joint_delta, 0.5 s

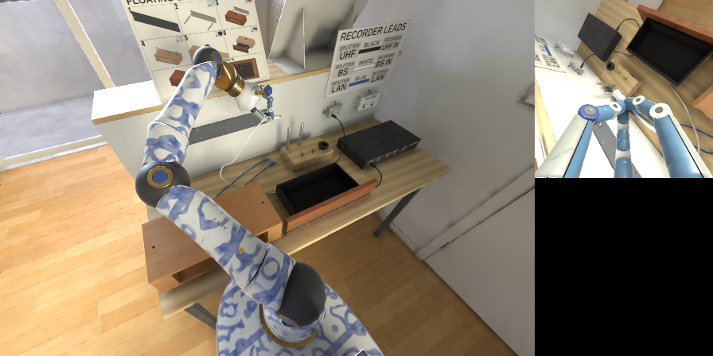R joints -32 65 -103 76 -144 -80 39, 524 -247 1136, -13 -66 -74, -2 75 -66, 0, tips 0 -4 144, 8 3 146, -8 3 146. Torso joints 502. Base. Camera 6 108 1524, 55 -37 -75, -55 -83 0

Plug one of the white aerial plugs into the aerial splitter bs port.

R447417392500518561358540t500525481i466482468m534482467 B500500500
